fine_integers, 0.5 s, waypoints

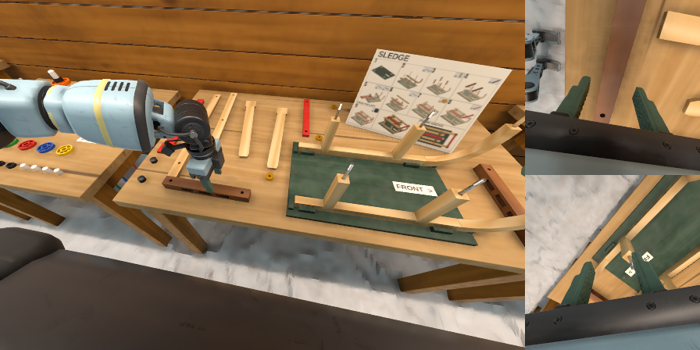R 420 -384 311, 0 0 -100, 57 82 0, 52. L 487 217 78, 0 0 -100, 100 -1 0, 60. Base. Head 10 52. Camera 198 13 514, 60 11 -79, 18 -98 0
42016,-38438,31067,-9458,-29945,28,5245,48746,21667,7806,22339,22036,42,5986,0,0,0,1782,9104

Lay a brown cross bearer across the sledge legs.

42009,-38409,31085,-9458,-29948,36,5245,48813,25607,9101,22355,22047,50,5986,7,-2,0,1783,9104
